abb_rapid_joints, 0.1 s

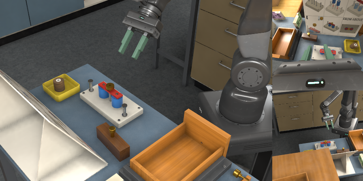R joints 27 8 104 52 61 85, 436 -65 1075, 54 50 -68, 69 -72 1, 40. Torso joints 443. Camera 586 826 1641, -15 -77 -62, -98 18 1
MoveAbsJ [27.3,8.4,103.6,52.4,61.1,84.5], vmax, fine, tool0;
g_MoveTo 39.7;
Set_torso [443.2];

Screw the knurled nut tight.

Stop;
